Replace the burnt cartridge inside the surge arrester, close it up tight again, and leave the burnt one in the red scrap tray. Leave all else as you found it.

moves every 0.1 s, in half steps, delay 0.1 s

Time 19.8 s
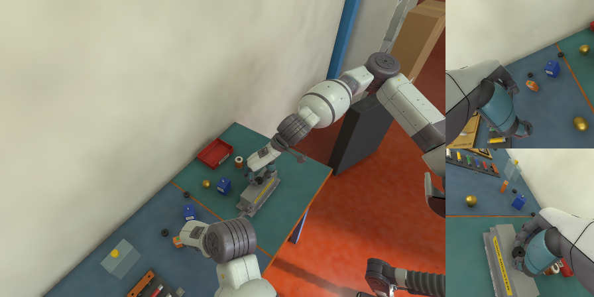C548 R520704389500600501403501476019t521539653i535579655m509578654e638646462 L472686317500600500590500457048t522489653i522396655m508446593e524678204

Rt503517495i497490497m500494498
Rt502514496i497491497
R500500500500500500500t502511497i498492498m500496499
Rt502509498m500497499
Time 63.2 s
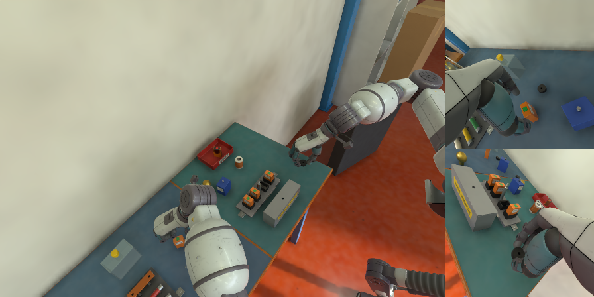C548 R569714415500600500400500509021t522536653i533579654m509577654e694672471 L442710338500600500597500524038t521482653i522402654m509446593e514667238

L498538496e500512493
L498540499t500496500i500504500e500512497
L500534500t500496500i500504500e500514497
L500526500i500504500e501510496
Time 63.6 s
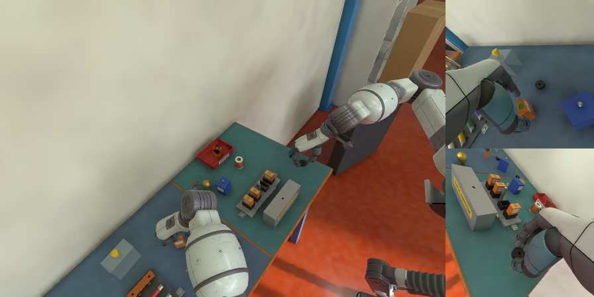C548 R569714415500600500400500509021t522536653i533579654m509577654e694672471 L442718337501600500597499524030t521477653i522407654m509446593e513670237

L500514500t500497500i500504500
Lt500496500i500504500
L500500500t500496500i500504500
Lt500496500i500504500
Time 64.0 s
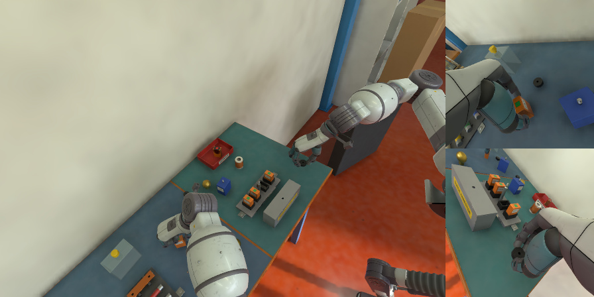C548 R569714415500600500400500509021t522536653i533579654m509577654e694672471 L442720337501600500597499524023t521473653i522412654m509446593e513670237

Lt500496500i500504500
Lt500496500i500504500
Lt500496500i500504500
Lt501493499i501507499
Rm499491497 Lt502474492i504525492m500500497
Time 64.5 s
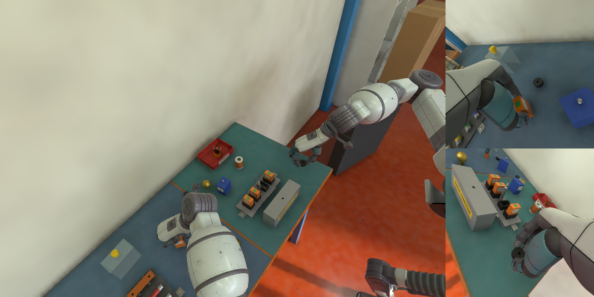C548 R569714415500600500400500509021t522536653i533579654m509577654e694672471 L441720337501600500597499524018t521469653i523416655m509446593e513670237

Lt505457483i508541482m500501496
L500496500t506452479i509546478
L500480500t506452479i509547477m500500496
Rt502522494 L500458500m500500496
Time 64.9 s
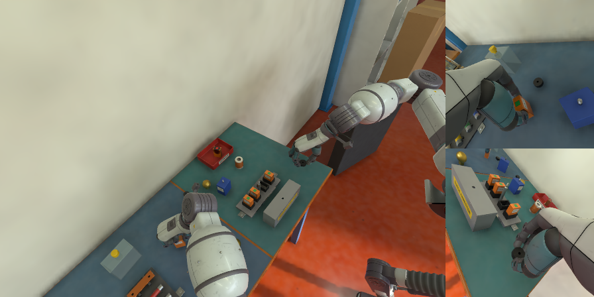C548 R569714416500600500400500509021t521537653i533579654m508577655e694672471 L441718337501600500597499524014t521466653i523417654m509446588e513670237

L500432500m500500496
L502412501m500500496e502458507
Rt502520494m500492497 L508398506e504452508
Rt502519494i499488496 L519398512500504500500t508453479m500500496e503452512
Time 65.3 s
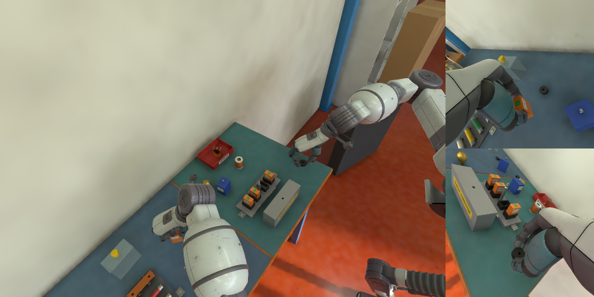C548 R569714415500600500400500509021t521536653i533579654m508577655e694672471 L442701338500600500597500524014t520466653i524417654m509446583e514662238

Rt502518495m500493497 L544428529500514500500e502470507
Ri499489496 L566458546500522500500t509453479m500499497e502480504
L582484558500528500500e500492507
L586492562500530500500e500496507
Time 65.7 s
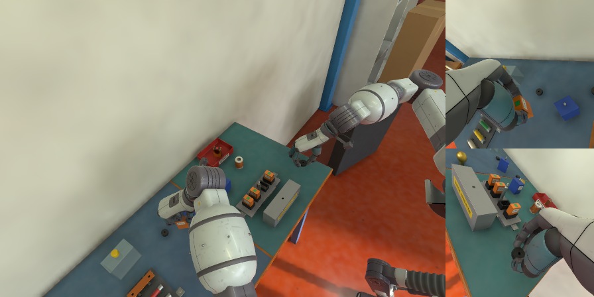C548 R569714415500600500400500509021t522536653i534579654m509577655e694672471 L454691346500600500600500510014t520466653i524417654m509445579e514658239

Rt502520494i498488497m500492497 L588500560500528500500e500498507
Rt502522493i498487496m500491496 L589500558500528500500e498500516
L589500561500530497500e497502520
L590500564500530497500e497500523
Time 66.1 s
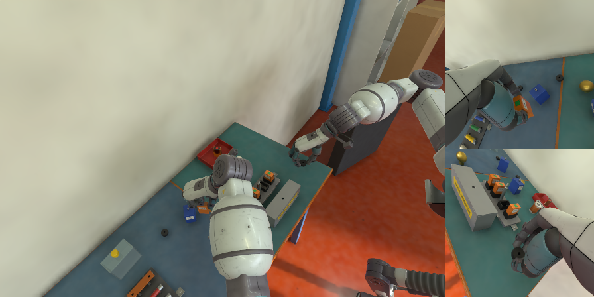C548 R569714415500600500400500509021t522536653i535578654m509577654e694672471 L473691358499600500599501489014t520466653i524417654m509445579e514658242

Rt502521494i497488496m499492497 L588500563501528498500e498496526
L589500561501528498500e498498526
L590500560501530498500e497502533
L588500560501530498500e499496534
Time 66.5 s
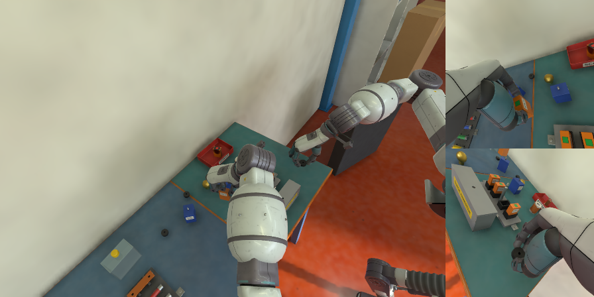C548 R569714415500600500400500509021t521536653i534579654m508577654e694672471 L491691371500600500595500468014t520466653i524417654m509445579e513657248

L588500560500530500500t510453479i509548477m500499499
L588500560500528500500
L589502561500528497500
L586502562500528497500e501498548
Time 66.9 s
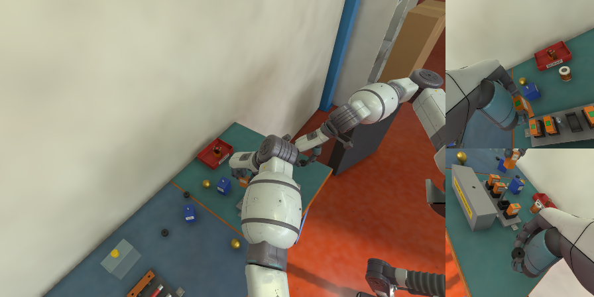C548 R569714415500600500400500509021t521536653i533579654m508577654e694671471 L510691384500600500586500449015t523466653i523417654m509444578e513657257

L578518555501526498500e500506543
L567538547501522498500e499516534
L542564527501514498500
L517572513
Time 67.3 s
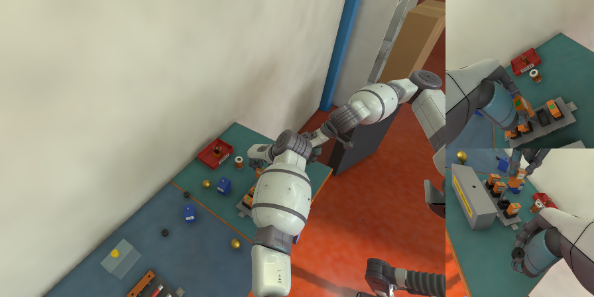C548 R569714416500600500400500509021t521536653i533579654m508577654e694672471 L524698393500600500577500436015t523466653i523417654m509444578e513659265

L503568500500502500500
L498548499
L500524500
hold
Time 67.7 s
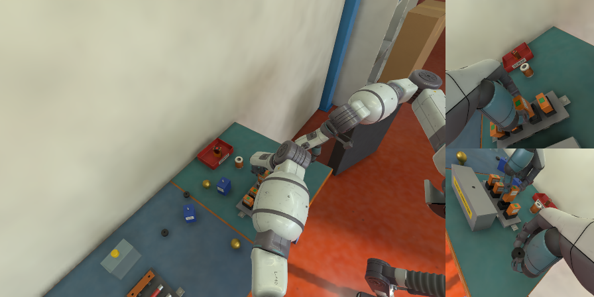C548 R569714415500600500400500509021t521536653i533579654m508577654e694672471 L524709393500600500577500436015t523466653i523417654m509444578e512666265

hold
hold
L500502497501506498500
L501506496500510500500
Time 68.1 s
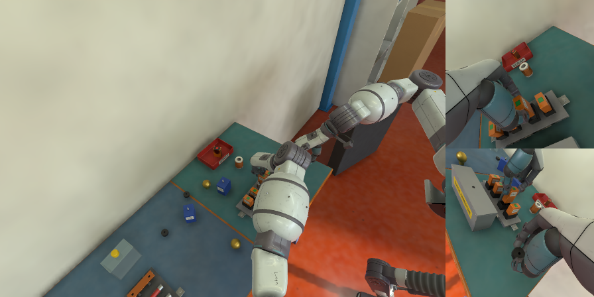C548 R569714416500600500400500509021t521536653i533579654m508577654e694672471 L524709393500600500576500435015t523466653i523417654m509444578e512667265

L501508496500508500500t506453479
L501508498
L500510500e500502497
L500514500e500500497
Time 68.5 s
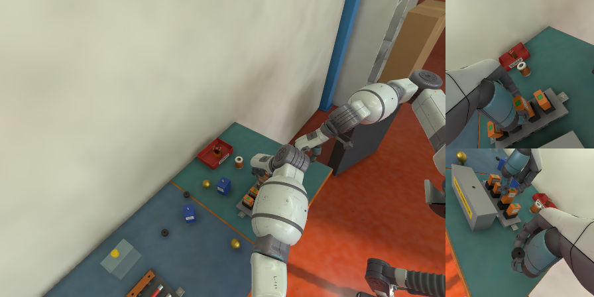C548 R569714416500600500400500509021t521536653i533579654m508577654e694672471 L524711393500600500573500432015t523466653i523417654m509444578e512668263

L500520500
L500526500
L500532500
L500540500
